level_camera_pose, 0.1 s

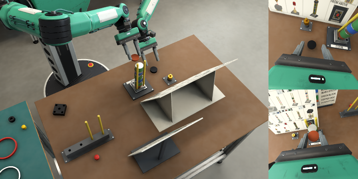R 4 857 773, 35 71 -61, -87 0 -49, 40. L 102 1020 877, 35 70 -62, -87 0 -49, 64. Camera 1080, 0 83 56, 100 0 0
R501714443535571439413500451040 L525755469535570438413500451064

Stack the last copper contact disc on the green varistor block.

R501714443535571439413500451023
